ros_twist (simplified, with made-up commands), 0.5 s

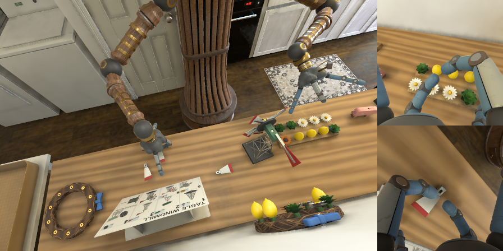R 655 -464 829, -6 0 -100, 2 100 0, 21, tips 0 -20 163, 146 0 158, 0 21 163, -146 0 158. L 686 393 1010, 90 22 -38, 43 -62 65, 13, tips 0 16 163, 146 0 158, 0 -16 163, -146 0 158. Base. Camera 1043 -287 1754, -47 2 -88, 20 97 -9

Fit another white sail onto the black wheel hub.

right_twist: {linear: {x: 0.000, y: 0.000, z: -0.035}, angular: {x: 0.00, y: 0.00, z: 0.00}}
right_gripper: {position: 0.022}
right_thumb: {thumb_x: 0.000, thumb_y: 0.000, thumb_z: 0.000}
right_index: {index_x: 0.000, index_y: 0.000, index_z: 0.000}
right_middle: {middle_x: 0.000, middle_y: 0.000, middle_z: 0.000}
right_ring: {ring_x: 0.000, ring_y: 0.000, ring_z: 0.000}
left_twist: {linear: {x: 0.000, y: 0.000, z: 0.000}, angular: {x: 0.00, y: 0.00, z: 0.00}}
left_gripper: {position: 0.014}
left_thumb: {thumb_x: 0.000, thumb_y: 0.000, thumb_z: 0.000}
left_index: {index_x: 0.000, index_y: 0.000, index_z: 0.000}
left_middle: {middle_x: 0.000, middle_y: 0.000, middle_z: 0.000}
left_ring: {ring_x: 0.000, ring_y: 0.000, ring_z: 0.000}
cmd_vel: {linear: {x: 0.000, y: 0.000}, angular: {z: 0.000}}
